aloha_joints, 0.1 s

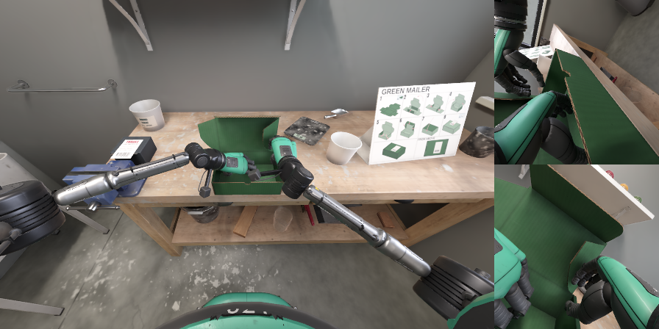R joints 25 35 -46 115 -23 -55 68, 551 -95 105, 63 7 -77, 77 0 63, 32, tips 15 22 124, 21 67 125, 4 71 126, -12 72 122, -27 74 109. L joints 62 40 -80 95 70 -35 -46, 526 29 18, 48 -2 -87, -2 100 -3, 76, tips 15 -1 125, 21 -92 125, 4 -92 125, -13 -92 122, -28 -94 107. Torso joints 325. Base. Head 0 43. Camera 101 -1 503, 70 0 -71, 0 -100 0
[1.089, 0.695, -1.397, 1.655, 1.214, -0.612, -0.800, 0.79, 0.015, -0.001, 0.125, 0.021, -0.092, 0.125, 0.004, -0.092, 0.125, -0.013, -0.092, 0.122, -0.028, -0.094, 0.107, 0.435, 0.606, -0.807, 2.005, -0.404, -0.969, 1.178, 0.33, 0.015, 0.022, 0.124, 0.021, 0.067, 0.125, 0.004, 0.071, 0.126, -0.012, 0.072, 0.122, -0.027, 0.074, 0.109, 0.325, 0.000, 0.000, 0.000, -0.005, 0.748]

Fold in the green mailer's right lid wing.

[1.078, 0.680, -1.413, 1.617, 1.231, -0.610, -0.832, 0.63, 0.023, -0.010, 0.125, 0.025, -0.082, 0.126, 0.004, -0.092, 0.125, -0.013, -0.093, 0.122, -0.028, -0.094, 0.108, 0.425, 0.525, -0.833, 1.909, -0.637, -0.938, 1.247, 0.36, 0.015, 0.023, 0.125, 0.022, 0.072, 0.126, 0.004, 0.071, 0.126, -0.012, 0.073, 0.122, -0.027, 0.074, 0.109, 0.324, 0.000, 0.000, 0.000, -0.005, 0.748]
